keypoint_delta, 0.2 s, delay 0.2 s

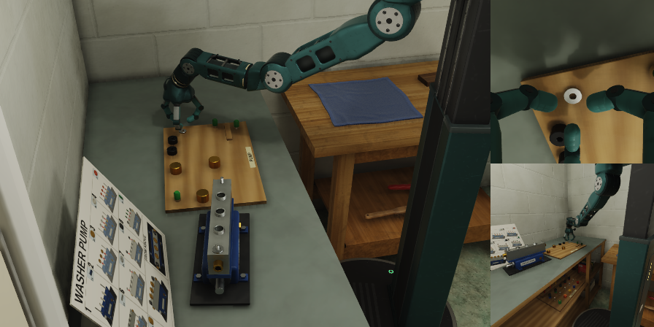R -216 895 1496, 0 100 0, 82 0 -58, 35, tips 0 -26 136, 22 13 136, -22 13 136. Base. Camera 934, -1 57 82, 100 2 0

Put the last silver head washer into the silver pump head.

R502530499512500491489500508t500508500i493496500m507496500 B500500500
